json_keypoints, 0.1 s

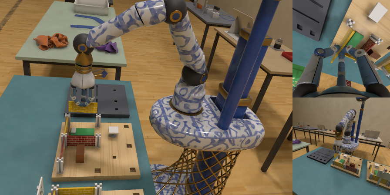R 527 53 121, 0 -4 -100, 4 100 -4, 1, tips 0 -11 147, 5 5 146, -6 5 145. Base. Camera 497 920 692, -22 -83 -51, -98 17 15
{"arm": {"points": [526.8, 58.3, 241.2, 526.5, 42.8, 121.7, 527.4, 63.7, 120.8], "thumb": [0.0, -10.9, 146.6], "index": [4.7, 4.7, 145.7], "middle": [-6.3, 4.7, 145.0]}, "base": [0.0, 0.0, 0.000]}

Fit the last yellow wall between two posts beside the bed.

{"arm": {"points": [526.5, 58.7, 234.6, 526.5, 42.7, 115.1, 527.0, 65.0, 114.2], "thumb": [0.0, 4.8, 138.1], "index": [-11.3, -6.3, 133.6], "middle": [9.0, -5.1, 134.5]}, "base": [0.1, -0.2, 0.000]}
